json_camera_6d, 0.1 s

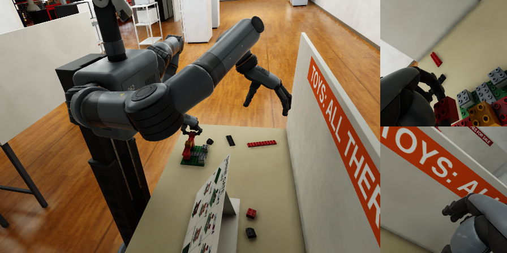R 237 -67 736, 9 83 55, 92 13 -36, 96, tips 17 -13 122, 29 106 123, 6 107 125, -18 107 121. L 14 42 1274, 15 72 68, -99 9 12, 14, tips 17 -25 108, 26 -67 109, 6 -45 63, -14 -42 56. Base. Camera 1606, -9 -83 -55
{"right": {"position": [0.237, -0.067, 0.736], "rotation": [0.370, -0.538, 0.758, 0.924, 0.133, -0.357], "gripper": 0.096, "thumb": [0.017, -0.013, 0.122], "index": [0.029, 0.106, 0.123], "middle": [0.006, 0.107, 0.125], "ring": [-0.018, 0.107, 0.121]}, "left": {"position": [0.014, 0.042, 1.274], "rotation": [-0.022, 0.685, -0.728, -0.989, 0.093, 0.117], "gripper": 0.014, "thumb": [0.017, -0.025, 0.108], "index": [0.026, -0.067, 0.109], "middle": [0.006, -0.045, 0.063], "ring": [-0.014, -0.042, 0.056]}, "base": [0.000, 0.000, 0.000]}

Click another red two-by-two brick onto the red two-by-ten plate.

{"right": {"position": [0.237, -0.067, 0.736], "rotation": [0.370, -0.538, 0.758, 0.924, 0.133, -0.358], "gripper": 0.096, "thumb": [0.017, -0.013, 0.122], "index": [0.029, 0.106, 0.124], "middle": [0.006, 0.107, 0.125], "ring": [-0.018, 0.107, 0.121]}, "left": {"position": [0.004, 0.049, 1.292], "rotation": [0.009, 0.683, -0.730, -0.990, 0.111, 0.091], "gripper": 0.001, "thumb": [0.019, -0.040, 0.102], "index": [0.025, -0.051, 0.101], "middle": [0.006, -0.045, 0.063], "ring": [-0.013, -0.042, 0.056]}, "base": [0.000, 0.000, 0.001]}
